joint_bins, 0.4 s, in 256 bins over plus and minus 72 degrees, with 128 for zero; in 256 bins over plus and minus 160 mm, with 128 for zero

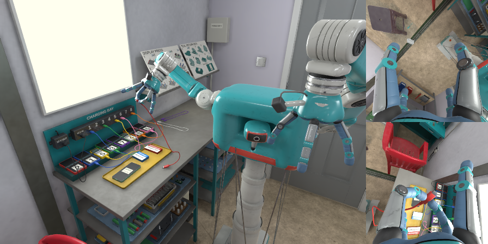R joints 30 120 5 129 -88 79 -19, 379 -425 421, 66 -28 -70, -40 -91 -2, 7, tips 0 -10 110, 83 0 119, 0 10 110, -78 0 121. L joints 127 36 -104 32 -52 113 -68, 536 219 488, 1 -1 -100, 0 -100 1, 126, tips 0 73 123, 73 0 123, 0 -73 123, -73 0 123. Torso joints 515. Base. Camera 1010 224 741, -75 -50 -42, -55 83 -2

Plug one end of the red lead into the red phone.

134 125 125 129 127 131 128 0 128 128 128 128 128 128 128 128 128 128 128 128 129 131 128 133 129 127 130 255 128 128 128 128 128 128 128 128 128 128 128 128 128 209 128 128
